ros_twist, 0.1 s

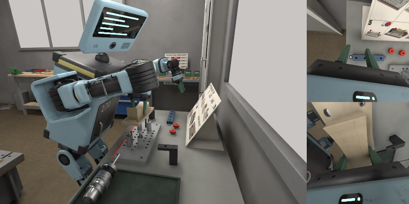R 272 -18 184, -2 -26 -97, 99 -12 1, 56. L 474 442 190, 37 -7 -93, -17 -99 0, 45. Base. Camera 532 -798 508, -21 93 -32, 98 22 -2

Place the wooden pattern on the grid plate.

right_twist: {linear: {x: -0.045, y: 0.045, z: -0.114}, angular: {x: 0.00, y: 0.03, z: 0.37}}
right_gripper: {position: 0.046}
left_twist: {linear: {x: 0.000, y: 0.000, z: 0.000}, angular: {x: 0.00, y: 0.00, z: 0.00}}
left_gripper: {position: 0.045}
cmd_vel: {linear: {x: 0.000, y: 0.000}, angular: {z: 0.00}}
